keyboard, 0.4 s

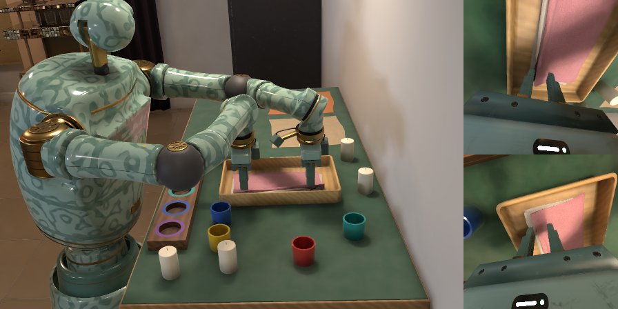R -17 622 1111, 0 99 15, 6 -15 99, 26. L 156 619 1102, 2 99 15, 8 -15 99, 26. Base. Camera 1467, -3 44 90, 100 8 0

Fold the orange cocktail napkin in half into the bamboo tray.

R> r33 s2 k7 q1 z10 L> r32 w1 k7 q1 z10
